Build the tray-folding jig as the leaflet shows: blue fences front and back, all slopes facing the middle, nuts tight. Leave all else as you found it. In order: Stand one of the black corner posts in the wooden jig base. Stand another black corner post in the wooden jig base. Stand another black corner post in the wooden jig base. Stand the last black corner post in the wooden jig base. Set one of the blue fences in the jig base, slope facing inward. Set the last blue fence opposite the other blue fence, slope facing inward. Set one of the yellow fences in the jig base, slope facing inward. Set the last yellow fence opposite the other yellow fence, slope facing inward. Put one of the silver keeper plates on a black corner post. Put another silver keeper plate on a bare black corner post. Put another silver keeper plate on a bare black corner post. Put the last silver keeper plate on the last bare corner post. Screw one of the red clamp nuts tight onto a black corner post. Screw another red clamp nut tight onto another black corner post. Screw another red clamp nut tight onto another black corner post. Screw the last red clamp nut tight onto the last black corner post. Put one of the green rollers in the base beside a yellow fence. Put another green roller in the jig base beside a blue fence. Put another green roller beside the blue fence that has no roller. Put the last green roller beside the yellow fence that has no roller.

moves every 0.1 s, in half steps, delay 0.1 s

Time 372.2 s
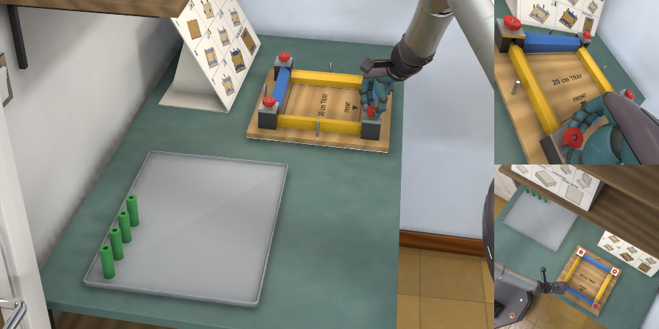C535 R575716615499600499469501595023t515529624i524567626m506567625r490542557l479541552e585599531

R499500497503566499500l500501499
R499500497501566498500t501516495m500492497r500501499
R499498497501570498500
R499498497499578497500
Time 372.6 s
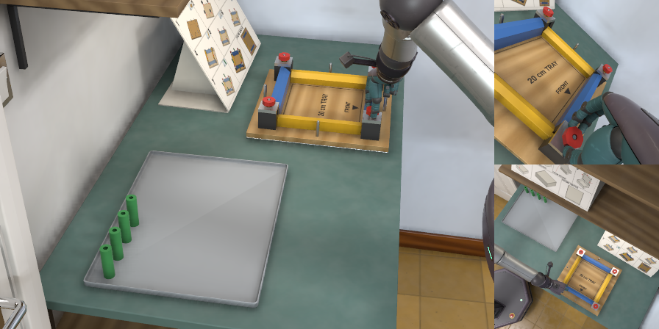C535 R575716615498600500509500600023t516529624i524567626m506567625r490543556l478542551e565609520

R499498497499586497500t501517495e389690430
R499498497499598497500
R498498499501610498500
R498498499501622498500t501511497i499492498m500494498
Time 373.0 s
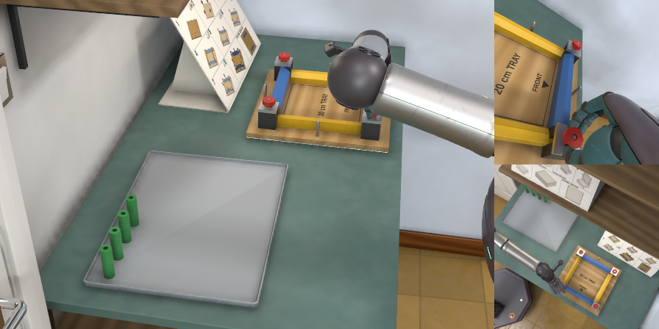C535 R575716615499600499557501582023t515529624i524567626m506567625r490543556l478542551e545638508

R498498499501628498500t501513496i499491497m500493498e510592563
R501498498499632497500t502515495i499490497m500492497
R501498498498632499500t502518495i498489497m500491497e549536616
R500498500498632499500t503519494i498488496m500490496
